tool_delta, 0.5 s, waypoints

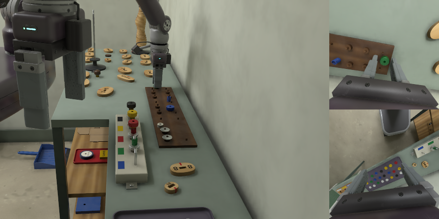R -136 178 424, 0 100 0, 20 0 98, 94. L -8 410 1229, -1 100 -1, -13 0 99, 38. Base. Camera 442, 2 39 92, 100 -5 0

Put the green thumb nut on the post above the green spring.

R500500500500500500500 L499500506499500500483 B500500500
